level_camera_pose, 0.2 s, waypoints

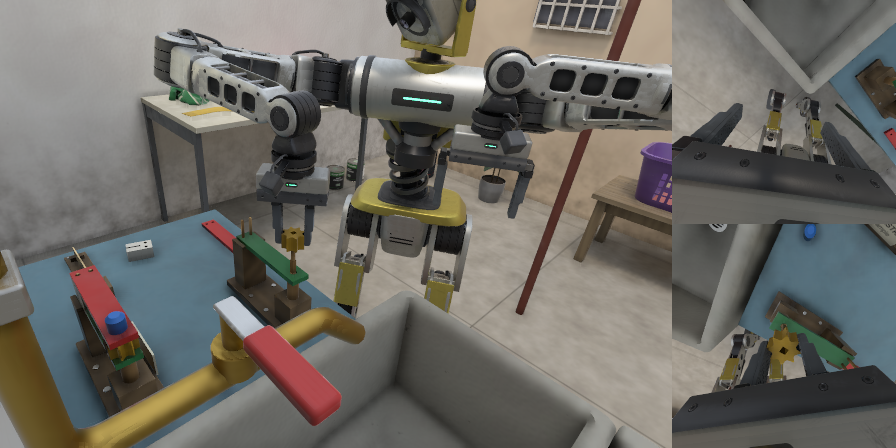R -51 366 596, 0 100 0, -100 0 6, 38. L 247 289 604, 0 100 0, -96 0 26, 110. Base. Camera 568, 3 49 87, 100 -6 0
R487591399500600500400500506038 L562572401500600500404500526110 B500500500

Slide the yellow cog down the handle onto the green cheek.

R487593399500600500400500506028
